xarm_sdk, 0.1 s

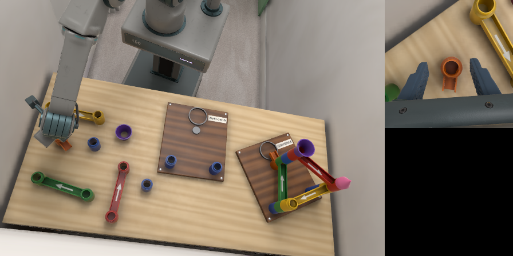R 599 -170 856, -11 -37 -92, -95 30 -1, 56. Base. Camera 818 200 1769, -40 4 -92, -30 94 17
arm.set_servo_cartesian([598.8, -170.4, 856.0, -179.6, -22.7, -107.9])
arm.set_gripper_position(436)
base.move(0.0, 0.0, 0.0)

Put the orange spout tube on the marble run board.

arm.set_servo_cartesian([597.6, -169.8, 845.9, -179.6, -22.7, -107.7])
